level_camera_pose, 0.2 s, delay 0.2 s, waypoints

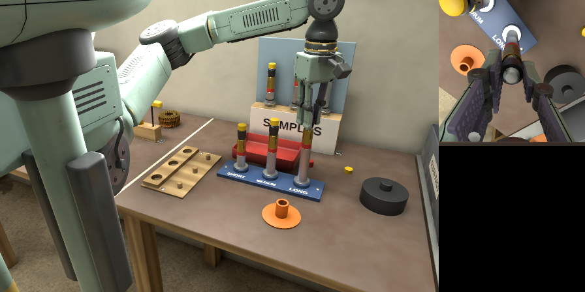R 209 278 666, 0 100 0, 91 0 41, 21. Base. Camera 1236, 0 47 88, 100 1 0
R552569416500600500591500541021 B500500500

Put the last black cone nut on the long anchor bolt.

R552570416499600500584501446000
